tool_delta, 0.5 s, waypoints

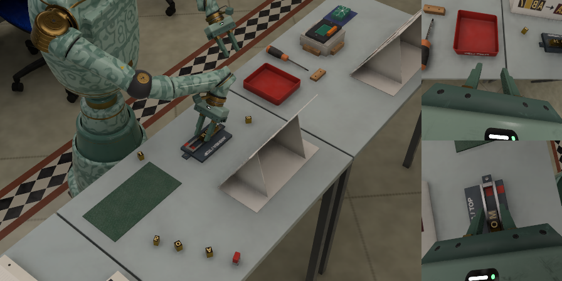R -42 1434 1411, -34 85 -40, -76 0 65, 34. L 66 1363 1787, 45 70 -55, -77 0 -63, 42. Base. Camera 1474, -1 72 69, 100 1 0

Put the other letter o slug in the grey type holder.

R555507440488501519500 L500500500 B500500500
